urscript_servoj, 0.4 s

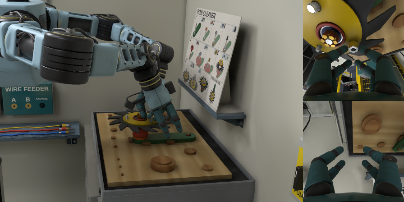R joints 92 69 -101 127 62 -69 -26, 474 -240 178, 42 0 -91, 0 100 0, 42, tips 19 -29 131, 19 29 131, -19 28 131, -19 -29 131. L joints 83 19 -97 80 106 -72 -160, 455 -19 133, -23 -30 -93, 80 -60 0, 22, tips 19 19 131, 19 -20 131, -19 -11 128, -19 10 128. Torso joints 899. Base. Camera 217 -1198 563, 19 93 -30, 98 -19 4
servoj([1.5983, 1.1957, -1.7666, 2.2121, 1.0789, -1.2125, -0.4459]) # right
rq_move(159) # right
set_thumb([0.019, -0.029, 0.131]) # right
set_index([0.019, 0.029, 0.131]) # right
set_middle([-0.019, 0.028, 0.131]) # right
set_ring([-0.019, -0.029, 0.131]) # right
servoj([1.4553, 0.3341, -1.6880, 1.4004, 1.8568, -1.2509, -2.7982]) # left
rq_move(204) # left
set_thumb([0.019, 0.019, 0.131]) # left
set_index([0.019, -0.020, 0.131]) # left
set_middle([-0.019, -0.011, 0.128]) # left
set_ring([-0.019, 0.010, 0.128]) # left
set_torso([0.899])
set_base([0.000, 0.000, 0.0000])

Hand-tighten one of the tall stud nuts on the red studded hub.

servoj([1.5998, 1.1958, -1.7656, 2.2142, 1.0800, -1.2149, -0.4450]) # right
rq_move(161) # right
set_thumb([0.019, -0.028, 0.131]) # right
set_index([0.019, 0.029, 0.130]) # right
set_middle([-0.019, 0.029, 0.131]) # right
servoj([1.5050, 0.4186, -1.7525, 1.5656, 1.7676, -1.0622, -2.3170]) # left
rq_move(203) # left
set_index([0.019, -0.019, 0.131]) # left
set_middle([-0.019, -0.019, 0.131]) # left
set_ring([-0.019, 0.019, 0.130]) # left
